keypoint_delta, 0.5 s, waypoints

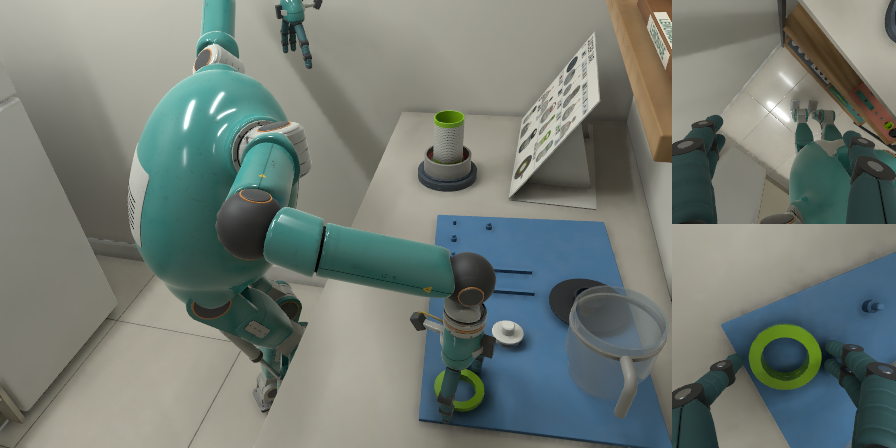R 127 739 525, -1 100 0, 50 0 87, 90, tips 0 -54 145, 12 53 147, -12 53 147. L -147 489 1407, 0 100 0, 40 0 -92, 126, tips 0 75 145, 12 -74 147, -12 -74 147. Base. Camera 767, -6 60 80, 100 9 0

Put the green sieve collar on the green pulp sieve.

R500500500507500512493500488t500506500i500491500m500493500 L500500500 B500500500
